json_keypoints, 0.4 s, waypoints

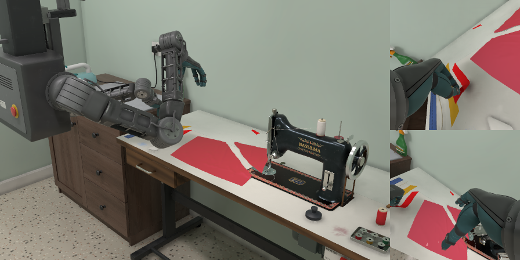R 559 -220 328, 0 0 -100, 100 0 0, 96, tips 15 -12 123, 21 106 124, 4 106 125, -13 107 122. L 605 5 86, 0 0 -100, -100 -6 0, 0, tips 15 -40 125, 17 -52 126, 7 -44 64, -10 -41 57. Base. Camera -579 -1408 801, 65 66 -38, 71 -70 0
{"right": {"points": [559.3, -219.9, 448.3, 501.3, -219.9, 328.3, 617.3, -219.9, 328.2], "thumb": [14.9, -12.0, 123.1], "index": [21.1, 105.6, 124.2], "middle": [3.9, 106.3, 125.3], "ring": [-12.6, 106.7, 121.6]}, "left": {"points": [604.9, 4.9, 206.3, 595.2, 4.5, 86.3, 615.2, 5.8, 86.3], "thumb": [14.8, -39.6, 124.5], "index": [17.1, -51.6, 125.7], "middle": [6.6, -43.8, 64.1], "ring": [-9.8, -41.3, 56.5]}, "base": [0.0, 0.0, 0.000]}

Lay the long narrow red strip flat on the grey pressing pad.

{"right": {"points": [559.1, -219.8, 448.0, 501.0, -220.0, 328.1, 617.0, -219.9, 328.0]}, "left": {"points": [607.8, 4.4, 217.7, 597.5, 4.5, 97.7, 618.7, 4.9, 97.8], "thumb": [15.7, -50.4, 120.8], "index": [18.6, -40.7, 122.0], "middle": [6.6, -44.8, 62.8], "ring": [-9.8, -42.8, 55.7]}}
